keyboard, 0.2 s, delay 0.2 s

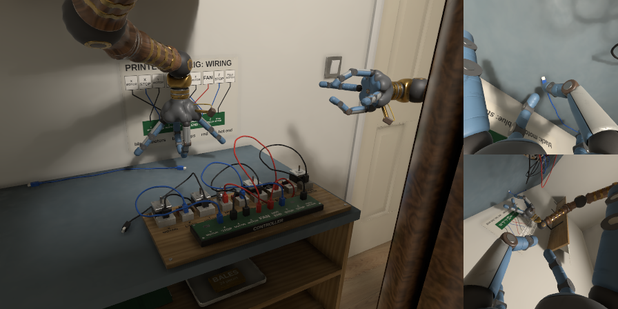R 329 198 1033, -99 0 -15, 0 -100 0, 24, tips 0 -22 179, 146 0 157, 0 22 179, -146 0 157. L -162 398 1029, -1 100 0, 42 0 -91, 16, tips 0 18 179, 146 0 157, 0 -17 179, -145 0 159. Base. Camera 451, 0 37 93, 100 -1 0

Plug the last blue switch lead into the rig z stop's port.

R> x1 L> a5 f7 s3 e11 z6
